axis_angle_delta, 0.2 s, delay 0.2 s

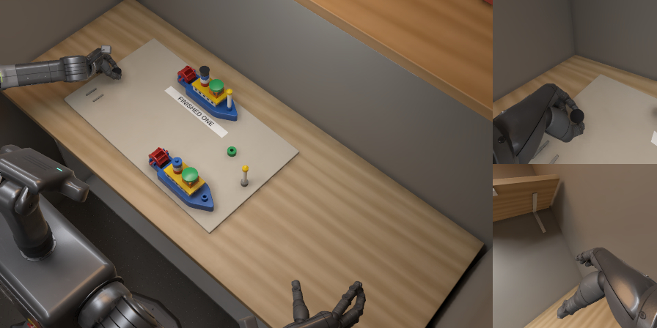R 328 -471 405, 86 38 -33, 49 -80 34, 96, tips 15 -12 123, 21 106 124, 4 106 125, -13 107 122, -28 104 102. L 576 492 54, 44 -25 -86, -50 -87 -1, 14, tips 15 -25 124, 16 -64 125, 7 -44 69, -9 -40 61, -21 -40 55. Base. Camera -60 -574 1405, 41 33 -85, 67 -74 3

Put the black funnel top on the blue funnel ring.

right position: -0.1 0.0 0.0; rotation: 0.94 -0.34 0.00 0.1
left position: -3.3 -10.6 3.3; rotation: 0.01 0.02 -1.00 11.4; gripper: 0.0; thumb: 0.1 -1.3 -0.3; index: 0.2 1.2 -0.3; middle: 0.0 0.0 -0.5; ring: -0.1 -0.1 -0.4; little: 0.0 -0.1 -0.3
base: 0.0 0.0 0.0
